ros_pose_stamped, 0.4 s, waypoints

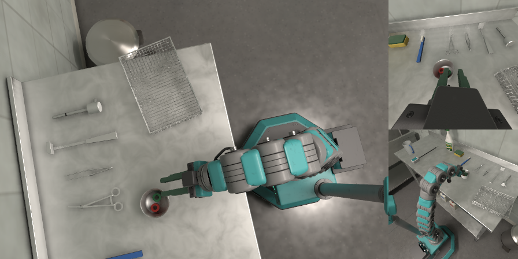R 556 -5 1006, 75 0 -66, -13 -98 -14, 23. Camera 475 -8 1924, -2 -14 -99, -98 21 -1
pose: {position: {x: 0.5562, y: -0.0050, z: 1.0060}, orientation: {x: -0.908, y: 0.088, z: -0.408, w: 0.040}}
gripper: {position: 0.0228}

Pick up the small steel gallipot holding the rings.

pose: {position: {x: 0.5848, y: -0.0049, z: 0.9636}, orientation: {x: -0.908, y: 0.088, z: -0.408, w: 0.040}}
